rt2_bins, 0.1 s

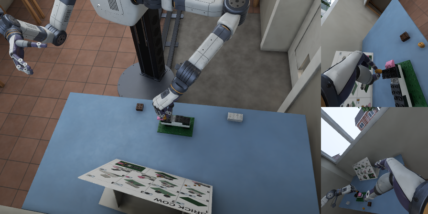R 539 -48 341, -19 96 -19, 98 19 -3, 96, tips 15 -12 123, 21 106 124, 4 106 125, -13 107 122, -28 104 102. L 456 457 127, 31 18 -93, -62 78 -5, 4, tips 16 -32 124, 17 -57 125, 6 -45 62, -10 -43 56, -22 -42 51. Base. Camera 838 742 1002, -40 -31 -86, -48 87 -9

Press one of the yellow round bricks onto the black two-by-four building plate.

0 128 128 128 128 128 128 0 128 128 128 128 128 128 128 128 128 128 128 128 128 128 128 128 128 126 128 126 128 255 128 128 128 128 128 128 128 128 128 128 128 128 128 128 128 128 128 128
